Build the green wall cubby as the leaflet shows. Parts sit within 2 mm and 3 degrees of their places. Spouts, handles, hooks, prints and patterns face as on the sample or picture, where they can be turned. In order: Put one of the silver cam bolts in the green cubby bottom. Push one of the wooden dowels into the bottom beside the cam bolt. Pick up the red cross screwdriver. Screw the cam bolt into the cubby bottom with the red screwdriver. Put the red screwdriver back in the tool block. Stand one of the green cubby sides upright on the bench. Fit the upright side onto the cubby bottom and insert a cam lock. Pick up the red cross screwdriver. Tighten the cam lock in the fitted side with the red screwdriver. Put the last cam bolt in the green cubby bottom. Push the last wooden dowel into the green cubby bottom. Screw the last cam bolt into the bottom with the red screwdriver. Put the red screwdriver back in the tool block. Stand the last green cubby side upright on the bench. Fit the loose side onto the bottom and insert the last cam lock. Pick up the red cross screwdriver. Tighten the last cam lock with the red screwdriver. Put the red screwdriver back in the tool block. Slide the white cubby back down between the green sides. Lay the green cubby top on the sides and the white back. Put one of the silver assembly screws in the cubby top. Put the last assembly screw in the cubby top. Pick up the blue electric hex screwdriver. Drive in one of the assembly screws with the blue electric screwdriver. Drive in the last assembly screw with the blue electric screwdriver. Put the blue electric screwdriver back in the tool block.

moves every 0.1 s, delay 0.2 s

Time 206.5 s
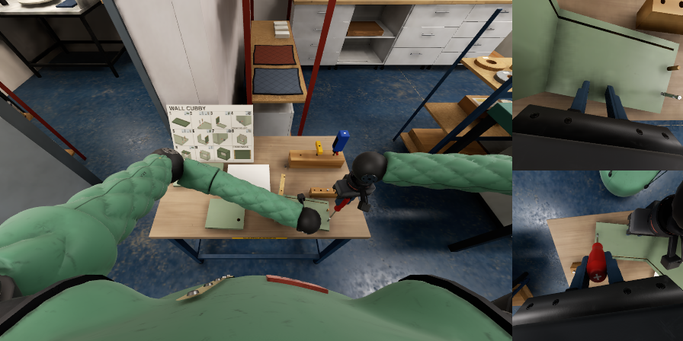C555 R576665329500600500401500489027e682565280 L544708332507592538598500481030e424628346 E500554

R499501499
R499502499
hold
R499501499e499497504
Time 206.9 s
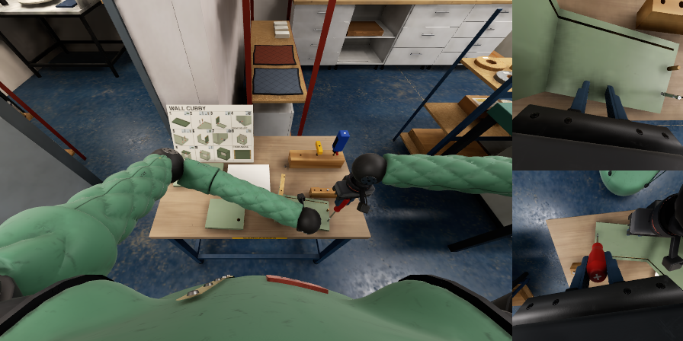C555 R576666329500600500401500489027e682565280 L544708332508592538598500481030e424628346 E500554

Re499497504
R499502500500502500500
R499502500500515500500
R500503500500531500500
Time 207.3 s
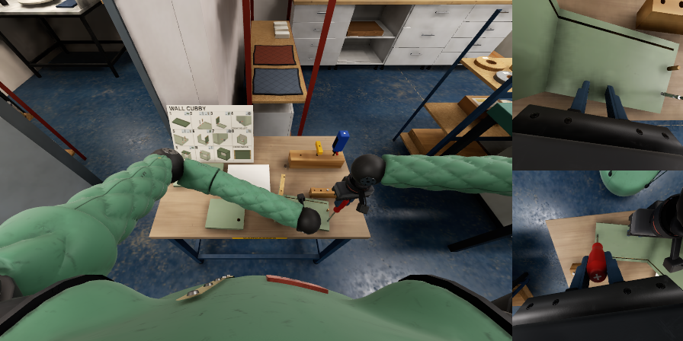C555 R576667329500600500401500489027e682565281 L544709332508592538598500481030e424628346 E500554

R500503499501545500500
R500503499501553500500
R500503499501557500500e501505497
R500503499501558500500
